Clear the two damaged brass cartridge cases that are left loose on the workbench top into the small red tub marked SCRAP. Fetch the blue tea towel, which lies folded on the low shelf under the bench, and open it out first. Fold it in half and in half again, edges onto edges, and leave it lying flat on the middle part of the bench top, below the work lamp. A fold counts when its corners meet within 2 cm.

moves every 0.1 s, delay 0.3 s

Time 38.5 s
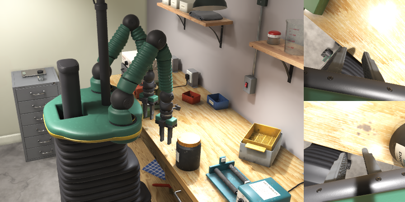C526 R519754652500600500578500437037e504609639 L495751717500600500578500438037e470610730

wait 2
L499499501
hold
L499499500
hold
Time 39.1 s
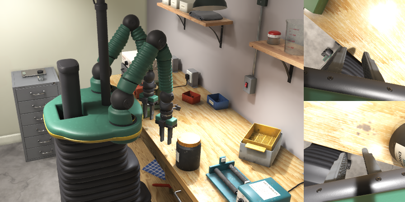C526 R519754651500600500578500437037e504609639 L495751717500600500578500438037e470610731

hold
B500502500
B498507500
B495514500
B493522500
B491530500
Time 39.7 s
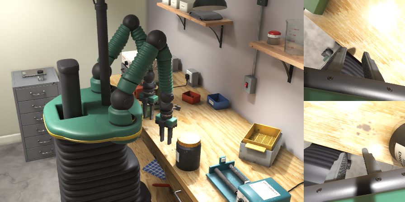C526 R519754652500600500578500437037e504609640 L495751717499600500578501438037e470610732

B489537501
B486542501
B484548501
B483553500
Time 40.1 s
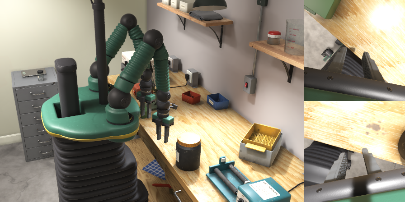C526 R512754660500600500578500437037e495609651 L488751726499600501578501438037e461610742

B482557500
B481560501
B480564501
B479566501
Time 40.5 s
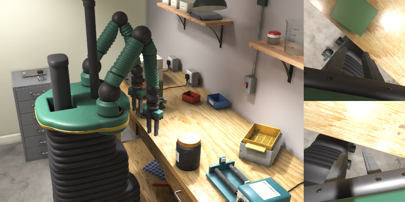C526 R497754678500600500578500437037e480609670 L473751744499600500578501438037e446610761

B479567501
B479567501
B479567501
B479565501
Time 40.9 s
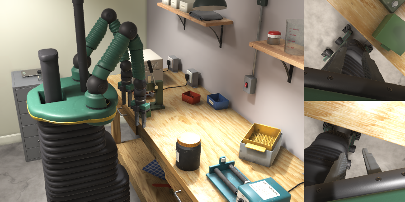C526 R479754702500600500578500438037e461609693 L454752767499600500578500438037e427610784

B480563501
B481560501
B483556501
B484550501
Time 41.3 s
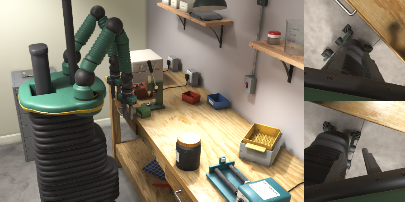C526 R459754726500600500578500438037e443609716 L435752792500600500579500438037e408610808

B485545500
B487540500
B490533501
B492526501
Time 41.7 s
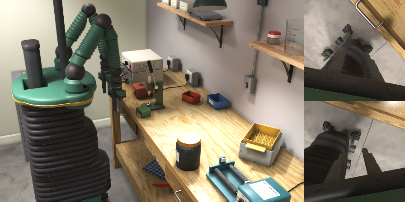C526 R443754746501600499579499438037e428609735 L418752812500600500579500438037e393610826

B494519500
B497512500
hold
hold
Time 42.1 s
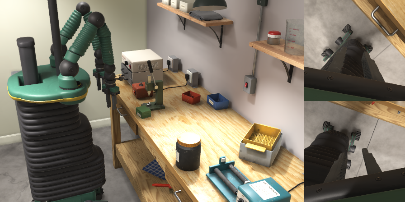C526 R434754757500600499579499438037e420609745 L409752823500600500579500438037e385610836

hold
hold
hold
hold
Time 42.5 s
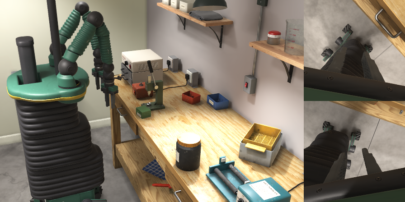C526 R433754758500600500579500438037e419609746 L409752824500600500579500438037e384610837

hold
hold
hold
hold
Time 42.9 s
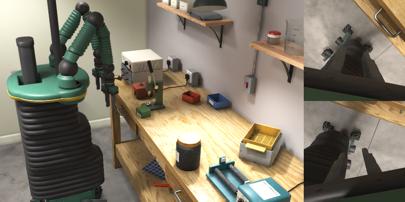C526 R433754758500600500579500438037e419609746 L408751824500600500579500439037e384610837

hold
R499501499 L499501499
R499504500e500506500 L499504500e500506501
R499507500e499509499 L499507500e499510501
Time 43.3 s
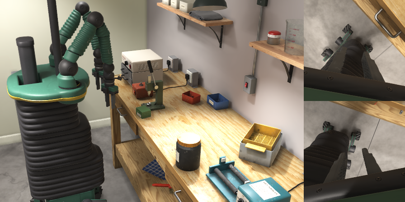C526 R433754758500600500579500438037e419609746 L408752824500600500579500439037e384610837

R499511499e499513499 L499511499e499513501
R499514499e500516499 L499514499e500516501
R499517499e500519499 L499518499e500520501
R500520500e501522500 L500520499e501522500
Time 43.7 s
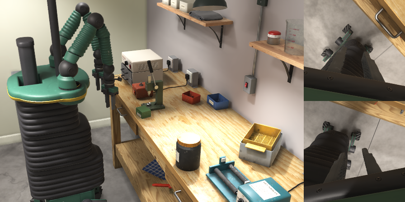C526 R433756758500600500579500438037e419613746 L408754824500600500579500439037e384614837

R500523499e503524502 L499523499e504524499
R499525499e504525504 L499525500e506524499
R499523500e503524503 L500523500e504523499
R499520500e501522501 L500520499e501521500
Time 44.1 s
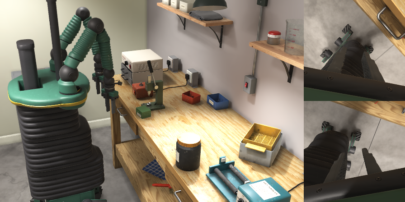C526 R433765758500600500579500438037e419622747 L408763824500600500579500439037e385623837

R499519499e500520499 L499518499e499521501
R499519499e500521499 L498519499e499521501
R499519499e500521499 L499520499e500522501
R500520500e500522500 L500520499e501522500
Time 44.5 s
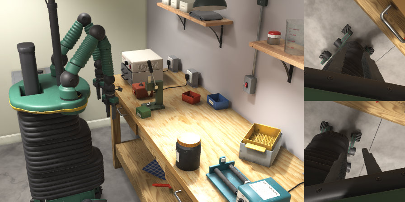C526 R433775758500600500579500438037e420632747 L409773824499600500579500439037e386632837

R500521500e501522501 L500521500e501522500
R499520499e500522500 L499520500e500521501
R499520499e501521500 L499520499e500522501
R499519499e501521500 L499519499e500521501
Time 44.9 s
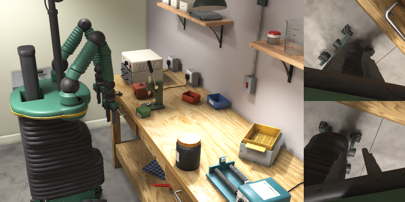C526 R433784758500600500579500438037e420641747 L408782824500600500579500438037e386641836

R499519500e500521500 L499519499e500521500
R500520500e501522500 L499520500e501522500
R500520500e501522500 L499520500e501522500
R499519499e500521500 L500519499e500521501
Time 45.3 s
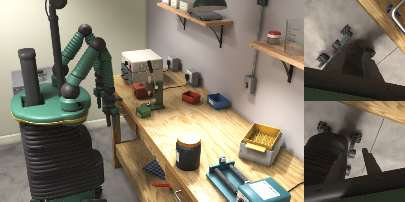C526 R433793758500600500579500438037e420650747 L408791824500600500579500439037e386650837

R499519499e500521500 L500519499e500521501
R499519499e500521499 L499519500e500521501
R499519500e500521499 L499519500e499521501
R499520500e500522500 L499520499e500522500
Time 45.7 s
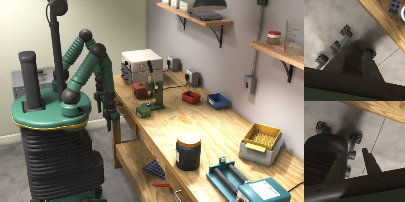C526 R433802758500600500579500438037e420659747 L409800824500600500579500439037e386659837

R500521500e501523501 L499521499e502523500
R500520499e501522500 L499520500e501522500
R499519499e500520499 L500519500e499521501
R499519499e500521499 L499519499e500521501
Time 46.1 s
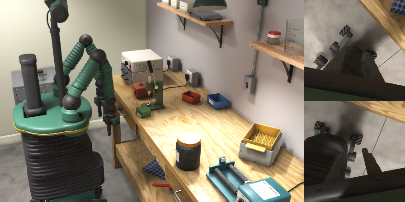C526 R433811758500600500579500438037e420668747 L408809824500600500579500439037e386668836

R499520500e501522501 L499520499e501522500
R500521500e501522501 L499520499e501522500
R500520500e500522500 L500520500e500522501
R499519499e500521499 L500519500e499521501
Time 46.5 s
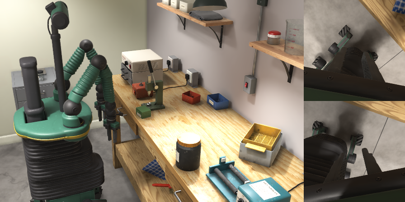C526 R433820758500600500579500438037e420677747 L408818824500600500579500439037e386677836

R499519499e500521499 L499520500e500522501
R499520500e501522500 L499520499e500522501
R500520500e500521500 L499520499e500521501
R500519500e500521500 L500519500e500521500
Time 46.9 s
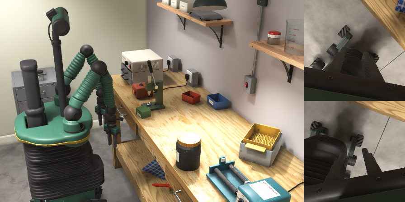C526 R433829758500600500579500438037e420686747 L408827824500600500579500438037e385686837

R499520499e501521500 L500520500e501521500
R499520499e501522500 L499520499e501522500
R499519500e500520499 L499519499e499521501
R500515500e497518497 L499515500e496519502
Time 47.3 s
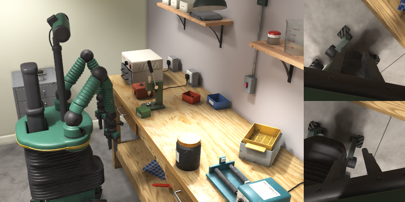C526 R433838758500600500579500438037e420695747 L408836824500600500579500438037e386695837

R500512499e496515496 L500512500e494516502
R499509499e498511497 L500509500e496512502
R499505500e500507499 L499505499e499508501
R499502500 L499502500
